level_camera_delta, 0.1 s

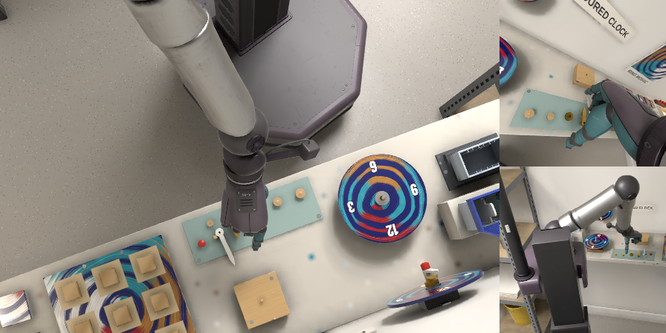R 16 1250 74, 1 100 0, 3 0 -100, 71, tips 15 -12 123, 15 104 124, 6 43 74, -10 40 66, -22 39 59. Base. Camera 1320, 1 99 13, 100 -1 0

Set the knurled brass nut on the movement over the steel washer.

R495500501500498501499t500501501i500501500m500500499r500500500l500500500 B500500500
